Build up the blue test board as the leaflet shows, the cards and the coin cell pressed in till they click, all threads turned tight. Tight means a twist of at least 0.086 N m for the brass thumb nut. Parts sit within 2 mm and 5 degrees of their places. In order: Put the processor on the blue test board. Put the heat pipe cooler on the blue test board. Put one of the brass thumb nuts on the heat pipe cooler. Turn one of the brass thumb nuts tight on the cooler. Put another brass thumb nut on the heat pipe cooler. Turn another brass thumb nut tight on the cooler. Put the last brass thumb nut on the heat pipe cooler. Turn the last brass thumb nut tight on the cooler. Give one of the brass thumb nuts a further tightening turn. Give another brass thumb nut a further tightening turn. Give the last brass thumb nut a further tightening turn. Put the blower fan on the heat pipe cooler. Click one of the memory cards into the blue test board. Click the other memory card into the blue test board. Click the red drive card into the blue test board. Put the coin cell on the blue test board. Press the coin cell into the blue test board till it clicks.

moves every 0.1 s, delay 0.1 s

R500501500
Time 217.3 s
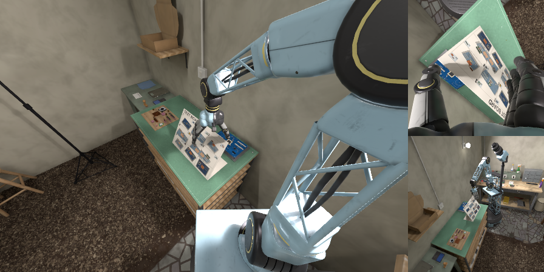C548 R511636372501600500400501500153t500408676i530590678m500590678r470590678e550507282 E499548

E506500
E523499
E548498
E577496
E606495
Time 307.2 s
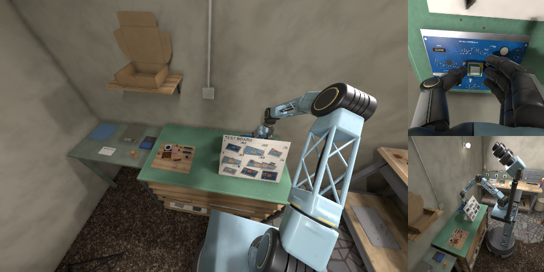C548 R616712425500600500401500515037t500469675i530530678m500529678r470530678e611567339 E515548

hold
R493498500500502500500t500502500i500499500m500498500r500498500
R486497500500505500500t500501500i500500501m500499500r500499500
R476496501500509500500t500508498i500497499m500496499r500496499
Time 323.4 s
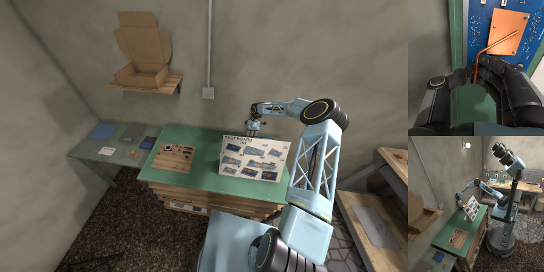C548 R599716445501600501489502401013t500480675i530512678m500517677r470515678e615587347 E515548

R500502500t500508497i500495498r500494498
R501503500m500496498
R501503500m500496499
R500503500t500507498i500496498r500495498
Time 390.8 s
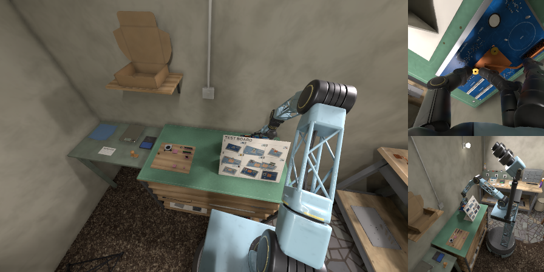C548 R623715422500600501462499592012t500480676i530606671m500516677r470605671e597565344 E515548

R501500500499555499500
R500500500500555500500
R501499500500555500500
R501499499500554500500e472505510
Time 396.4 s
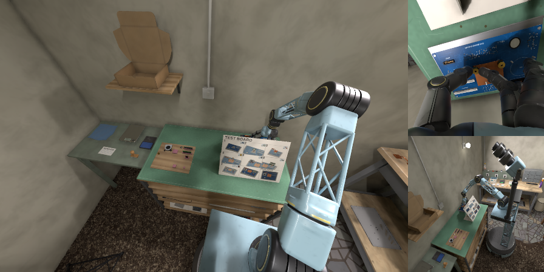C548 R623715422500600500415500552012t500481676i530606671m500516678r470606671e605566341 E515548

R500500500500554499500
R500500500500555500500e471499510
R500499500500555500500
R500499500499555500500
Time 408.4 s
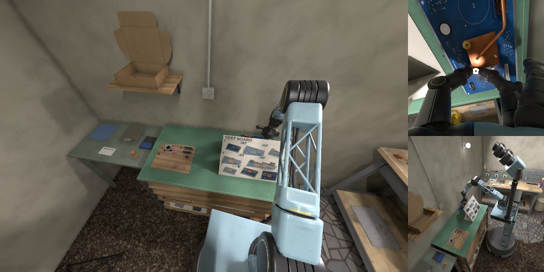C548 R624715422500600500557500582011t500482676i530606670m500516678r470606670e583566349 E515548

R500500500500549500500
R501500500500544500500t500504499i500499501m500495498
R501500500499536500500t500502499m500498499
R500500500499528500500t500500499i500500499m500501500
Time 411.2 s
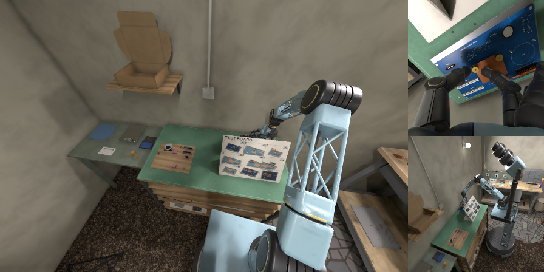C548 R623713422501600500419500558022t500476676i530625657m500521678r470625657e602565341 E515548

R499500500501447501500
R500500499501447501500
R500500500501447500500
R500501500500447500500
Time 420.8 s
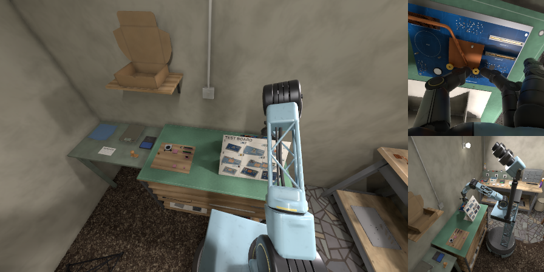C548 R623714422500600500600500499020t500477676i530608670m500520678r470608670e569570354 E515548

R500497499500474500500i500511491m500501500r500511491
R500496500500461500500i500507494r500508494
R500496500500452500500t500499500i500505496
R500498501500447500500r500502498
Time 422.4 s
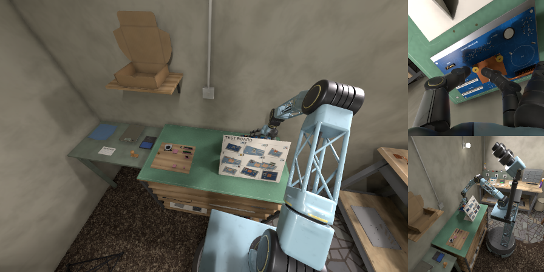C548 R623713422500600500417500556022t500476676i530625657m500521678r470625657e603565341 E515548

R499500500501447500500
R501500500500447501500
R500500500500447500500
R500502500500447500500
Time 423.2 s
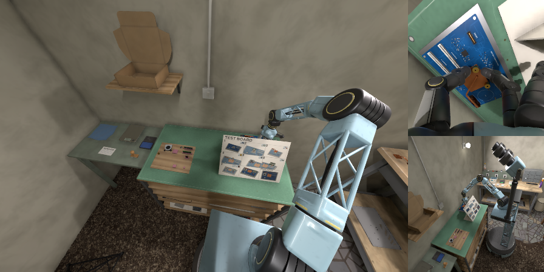C548 R623714422500600500436500423020t500477676i530625657m500520678r470625657e621570334 E515548

R499501500500520500500t500505500m500496500
R499500500500539500500t500502499i500499501m500496498r500498502
R500500500500549500500t500503498i500495504m500495497r500493506
R500500500499552500500i500493506m500496498r500493506
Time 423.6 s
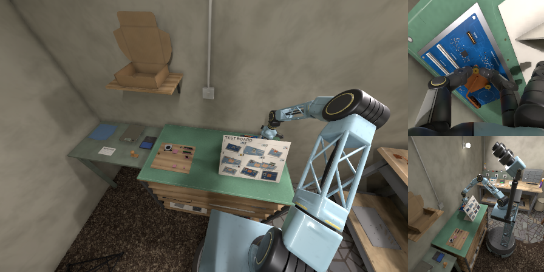C548 R623715422500600500424500434012t500481676i530624657m500516678r470625657e620570335 E515548

R500499500499553500500t500505499i500493506m500494499r500492506
R500499500499553500500i500492506r500492506
R500499500500554500500i500495504r500492506
R499500500500555499500m500494498r500492505
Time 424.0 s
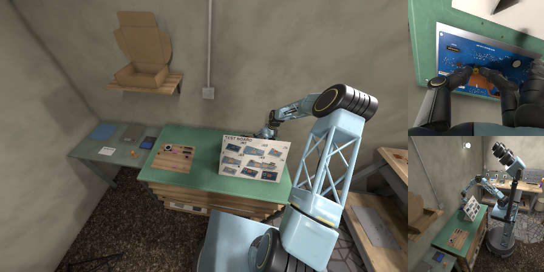C548 R623715422500600500400500503012t500481676i530616664m500516678r470615665e610567339 E515548

R500500500499555500500i500497502
R500500500499555500500i500499500r500496502
R500500500499555500500
R500500500499555499500i500498501r500498501
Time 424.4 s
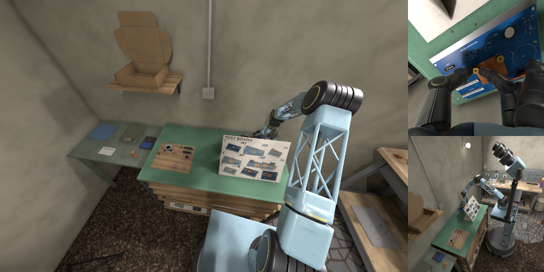C548 R623715422500600500430500572011t500481676i530611668m500516678r470607670e601565342 E515548

R500500500500555500500i500494504e471500510
R500500500500555500500
R500500500500555500500
R500500500499554499500
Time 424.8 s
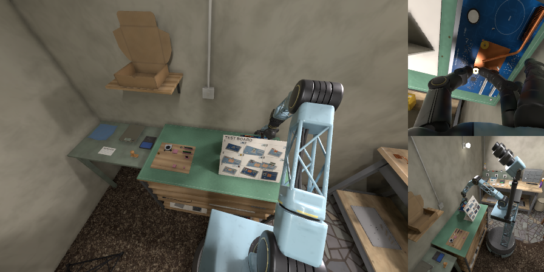C548 R623714422500600500501500600011t500481676i530608670m500516678r470605671e590565347 E515548

R500500500499554500500
R500500500500554500500
R501501499500553500500
R500500499500550499500
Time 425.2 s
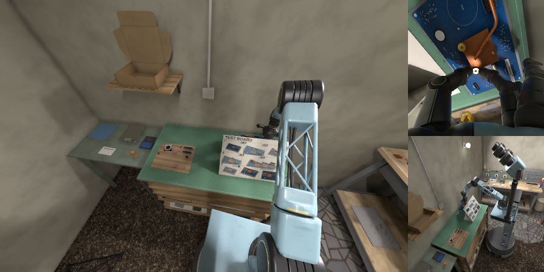C548 R624714422499600500570500571011t500481676i530606671m500516678r470605671e580566350 E515548

R500500500499545499500i500499500m500495498
R500500500500537500500t500502499m500497499
R500500500500529500500t500499500i500501500m500499500
R501500499500518500500m500501500
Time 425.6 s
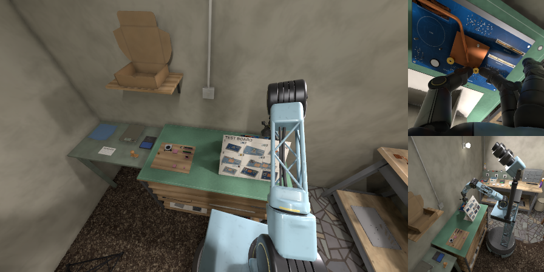C548 R623714422500600500599500516012t500482676i530605671m500516678r470605671e572569353 E515548

R500501500500508500500t500499500
R500501500t500499500m500501500
Rt500498500i500499500m500502500
Rt500495500m500504500
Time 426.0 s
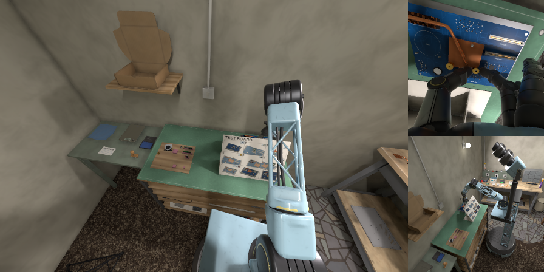C548 R623714422500600500600500499015t500480676i530607671m500517678r470605671e570569353 E515548

hold
Rt500498500i500508495r500508495
R499498500i500513491r500512492
R495494500500499500500t500499500i500514490m500503500r500513491
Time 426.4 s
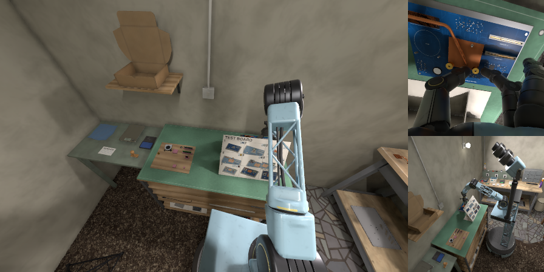C548 R623714422500600500600500499022t500476677i530608670m500521678r470607670e570569353 E515548

R490489501500497500500i500510492r500510492
R480487501500495500500i500506495r500508494
R470487502500492500500i500503497
R456487503500489500500r500503498
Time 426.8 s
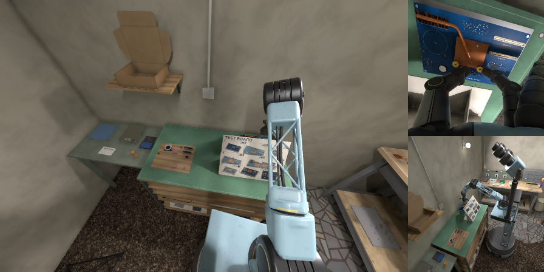C548 R618710422500600501600500504026t500475677i530622660m500524678r470623658e566565351 E515548

R447488504499486500500t500499499i500503497
R441489504499484500500i500504496
R440491505500483500500e467489493
R440492506500483500500i500505496e468491493
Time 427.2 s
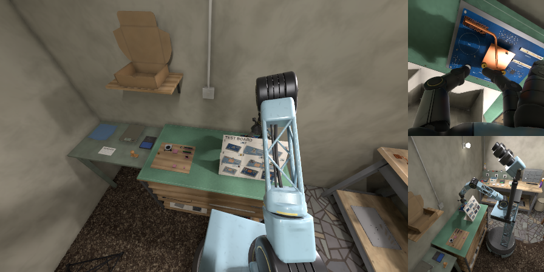C548 R600706423500600500598500521026t500474676i530621660m500524678r470625657e557560349 E515548

R440493506500483500500
R440494506499483500500i500503497
R441495505500482500500
R440495506500482500500
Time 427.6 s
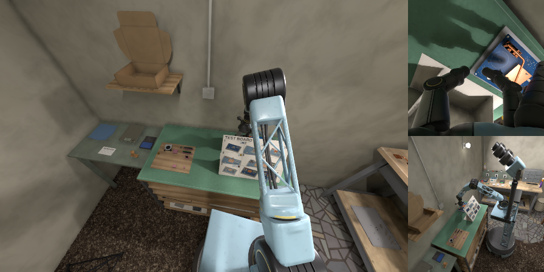C548 R576704426500600500590500544027t500474676i530625657m500524678r470625657e545557346 E515548

R440496506500482500500
R440496506500482500500
R440497505500481501500i500499501
R441498505500481501500
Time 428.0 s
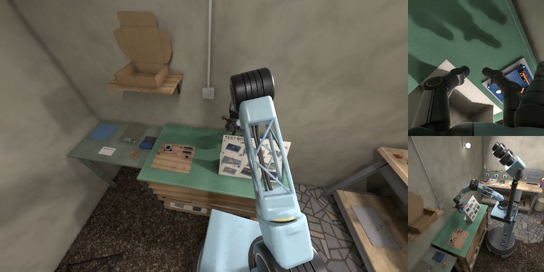C548 R552702429501600500576499565027t500474676i530625656m500524678r470625657e535556344 E515548

R441498505500481501500
R440499504500481500500
R439498504500481500500
R440499503500481500500
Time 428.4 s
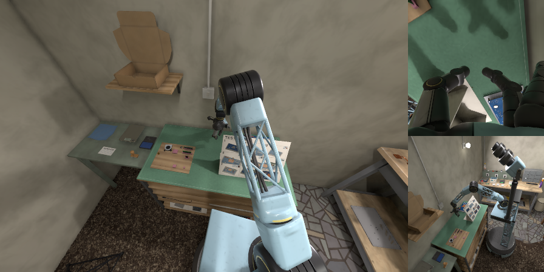C548 R528701431500600500556500583027t500474676i530624657m500524678r470625657e527558342 E515548

R440499503500481501500e475510498
R440500501500481501500e475511498
R440500500500481500500e477512498
R440501499500481500500e479513499
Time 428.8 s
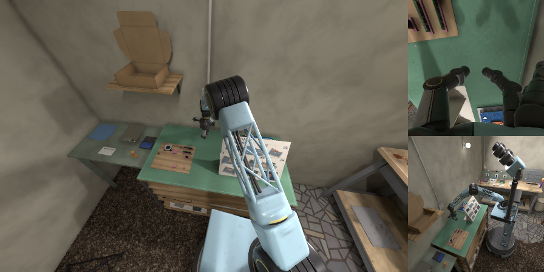C548 R503701432500600500532500595027t500474676i530624657m500524678r470625657e517562342 E515548

R440501498500481500500e478514499
R440501498500480501500e478514498
R441502496500480501500e478515498
R440502494501480501500e478516498
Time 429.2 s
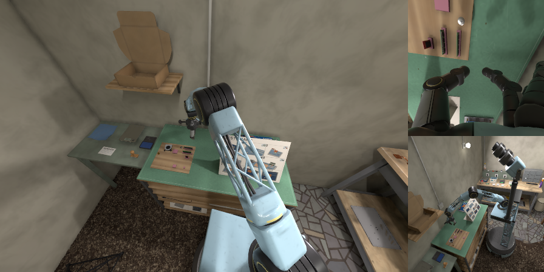C548 R479701432501600500505500600027t500474676i530624657m500524678r470625657e508568341 E515548

R440503492501480500500
R441503491500479500500
R442504489500478501500
R443505486500478501500
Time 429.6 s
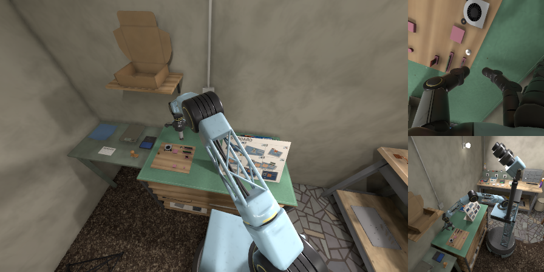C548 R455702430501600500476500597027t500474676i530624657m500524678r470625657e499575341 E515548

R444506483501477501500
R444507480500476501500
R447510476500475500500
R451513470500473500500
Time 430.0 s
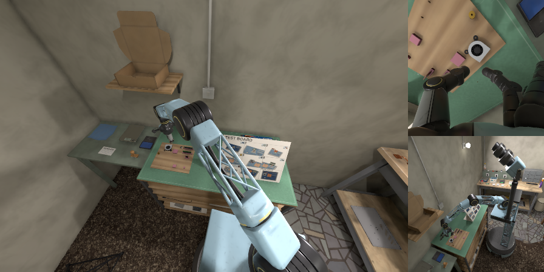C548 R432705424500600500446500584027t500474676i530624657m500524678r470625657e490583339 E515548

R457515467501473501500
R469516470501477501500
R481517475500482501500
R490517481500488500500
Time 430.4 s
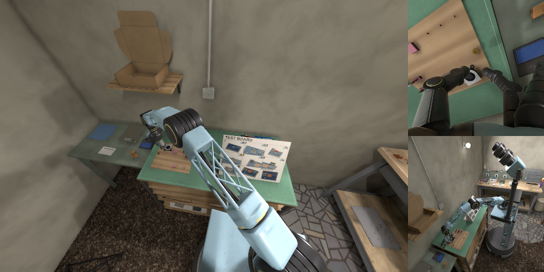C548 R413711411501600500418500557027t500474676i530624657m500524678r470625657e481588335 E515548

R495515488500493500500
R498512493500497501500
R500509497500499501500
R501505499
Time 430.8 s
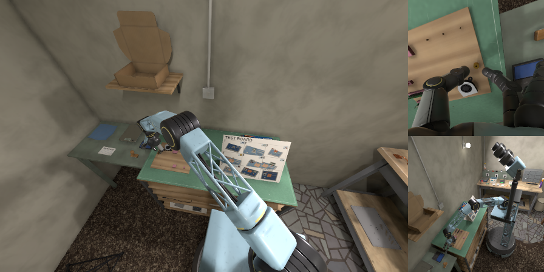C548 R411717406500600500413500549027t500474676i530624657m500524678r470625657e480589334 E515548

hold
hold
hold
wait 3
R500502501
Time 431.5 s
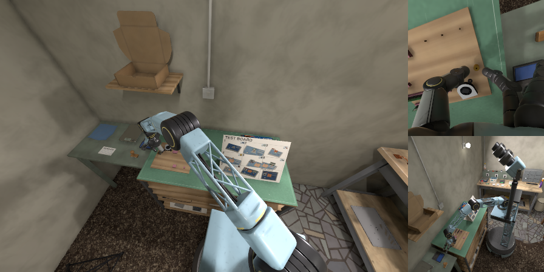C548 R411718406500600500413500549027t500474676i530624657m500524678r470625657e480590335 E515548

R500505502
R500509502
R500511502
R500510501
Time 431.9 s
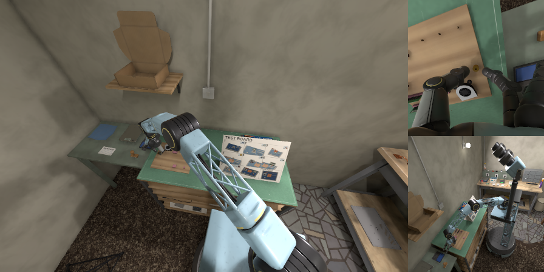C548 R411721407500600500413500549027t500474676i530624657m500524678r470625657e480592335 E515548

R500507500
R501504500
R501503500
R501502500
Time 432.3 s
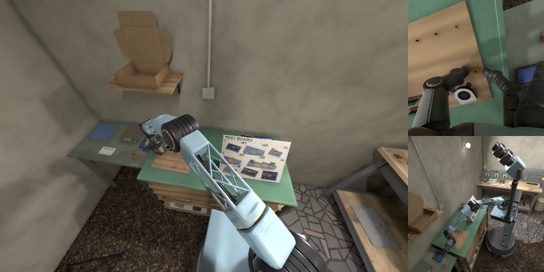C548 R411723407500600500413500549027t500474676i530624657m500524678r470625657e479594336 E515548

Rt500501500m500498500
Rt500505500m500495500
Rt500508500
Rt500510500m500495500
Rt500504500m500495500
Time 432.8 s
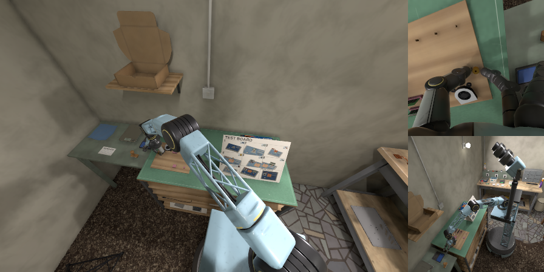C548 R411723407500600500413500549018t500478676i530624657m500520678r470625657e479594336 E515548

Rt500505500m500495500
Rt500501500m500497499
Rt500503499i500494505m500495498r500496503
Ri500493506r500494505
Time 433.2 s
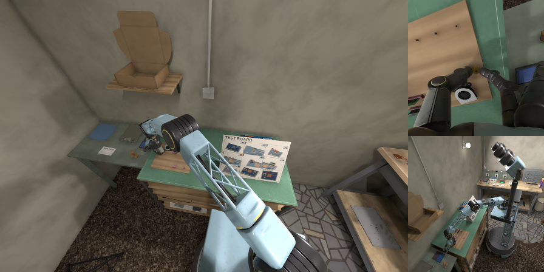C548 R411723407500600500413500549013t500481676i530624657m500517678r470624657e479594336 E515548

Rt500505499i500492506m500493498r500493506
Ri500492506r500492506
R500501500i500492506m500494498r500493505
R500500500i500492505
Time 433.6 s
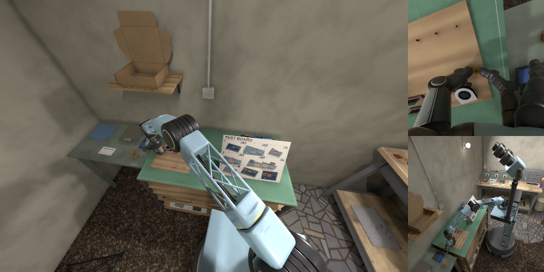C548 R411723407500600500413500549012t500482676i530614665m500517678r470615665e479594336 E515548

R500498500i500494504r500495503
R500495499t500504498i500496502r500494503
R500492499i500498501m500495498r500495503
R500489500i500501500r500499501
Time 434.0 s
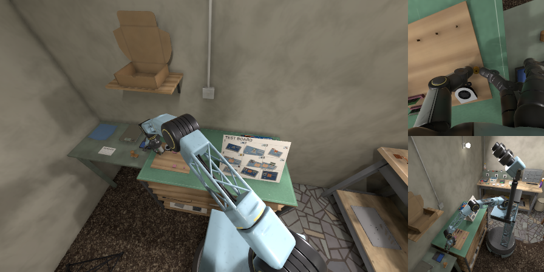C548 R411722407500600500413500549012t500482676i530607670m500517678r470608669e480594336 E515548

R500488500t500503499i500502499r500502499
R500489500i500502498
Ri500502499r500502499
R501498500
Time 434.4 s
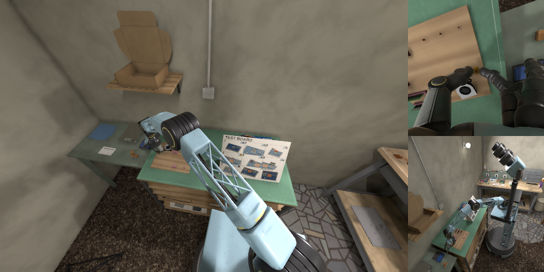C548 R411718407500600500413500549012t500482676i530608669m500517678r470609669e480591335 E515548

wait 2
R500499500i500502499
hold
Ri500503498
Ri500504497
hold
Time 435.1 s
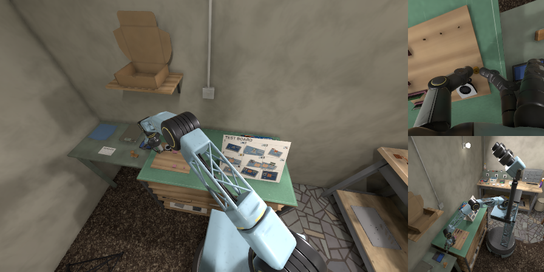C548 R411718407500600500413500549012t500482676i530613667m500517678r470610668e480591335 E515548

R501496501500499500500
R502491504500497500500
R506486511500494500500
R511485519500490500500
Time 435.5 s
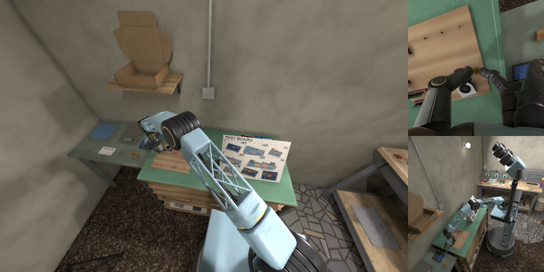C548 R411717407500600500412500548012t500482676i530616664m500517678r470610668e481590335 E515548

R520485527500486500500
R531487532500481501500
R542488534500479501500
R549490531500479501500
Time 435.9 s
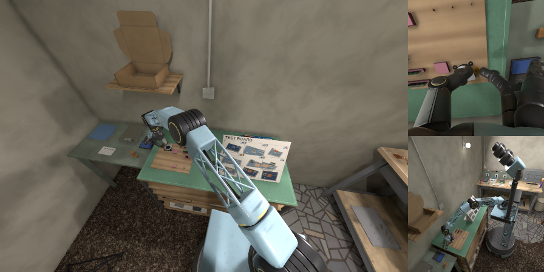C548 R419711417500600500405500530012t500482676i530616664m500517678r470610668e488589340 E515548

R551492527500481500500t500504499m500494498r500499500
R553494523500481500500i500499501r500498501
R555495520500482500500i500498501r500497501
R557495518500483500500r500497502
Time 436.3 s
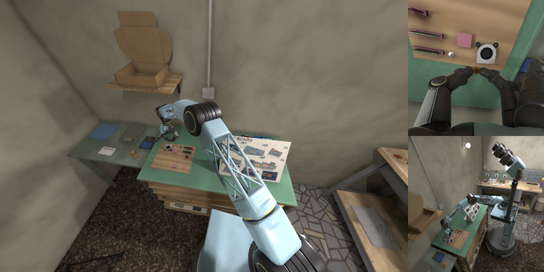C548 R439708428499600500400499502012t500482676i530616664m500517678r470609669e501585347 E515548

R557496515500484500500i500499501e536484509
R557497512500484500500i500495503e537484508
R557496511500484501500e538484507
R558497509499484500500i500498501e540487507
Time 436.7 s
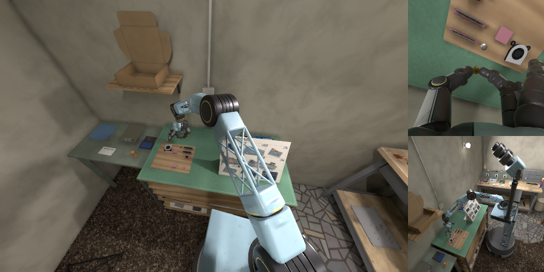C548 R461707434499600500402499479012t500482676i530613667m500517678r470606671e517579351 E515548

R558497509499485500500i500497502r500499500e540489506
R558499506500485500500i500496502e540489505
R559499505500485500500e541489503
R559497504500485500500e541490502
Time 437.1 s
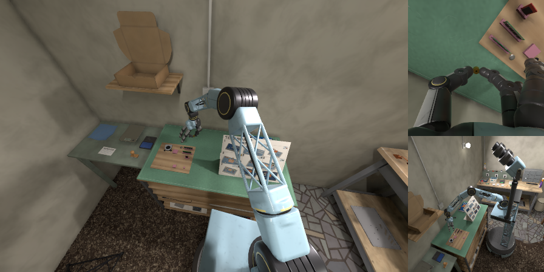C548 R485706437499600499409499458012t500482676i530607670m500517678r470605671e533574353 E515548

R559498504499485500500e540492501
R559499503499485500500
R559499501500485500500
R559500500500485500500
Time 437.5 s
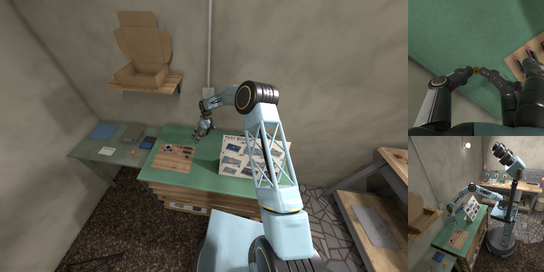C548 R508705438499600499421498439012t500482676i530605671m500517678r470605671e549570354 E515548

R558500500500485500500
R559500500499485500500
R559500499499485501500
R559500498500485501500
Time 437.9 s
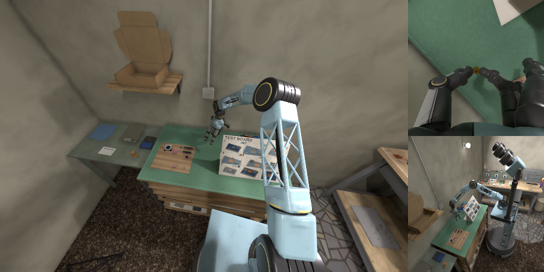C548 R532705438499600498436498423012t500482676i530605671m500517678r470605671e566568353 E515548

R559500498500486500500
R558501498500486500500
R558501498500485500500
R559502497500485500500
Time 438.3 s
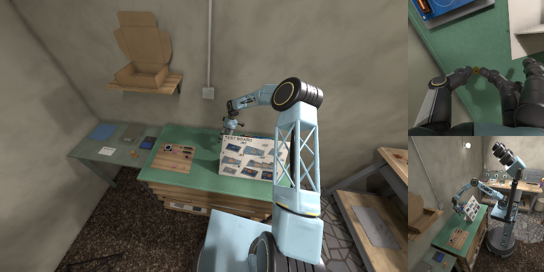C548 R556705437499600498453498412012t500482676i530605671m500517678r470605671e582567350 E515548

R559501497500486500500
R558502498500486500500
R559503498500486500500
R559503498500486500500
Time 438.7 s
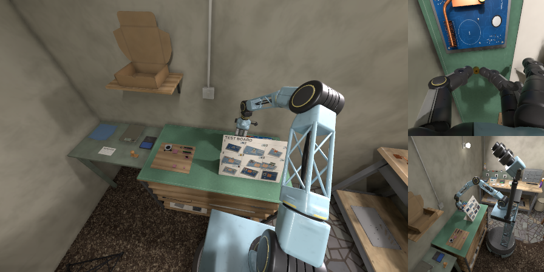C548 R579706436499600498472497404012t500482676i530605671m500517678r470605671e597569346 E515548

R558503498500486500500
R558504499500486500500
R553506499500488500500e543522488
R544505500500491500500e543525487
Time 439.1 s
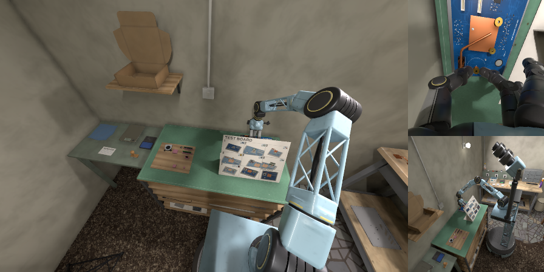C548 R602708435500600497492497400012t500482676i530605671m500517678r470605671e611574342 E515548

R534505499500493500500e537524488
R524504500500495500500e530522490
R516504501500497500500e525521492
R512505501500498500500e518517494
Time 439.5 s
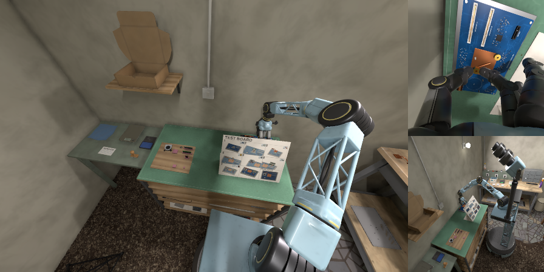C548 R617709435500600496504496400012t500482676i530605671m500517678r470605671e627583338 E515548

R507504500m500495498r500501500e511511496
Ri500502499r500502499e505504497
Ri500503498r500503499
Ri500504498m500495499r500503498
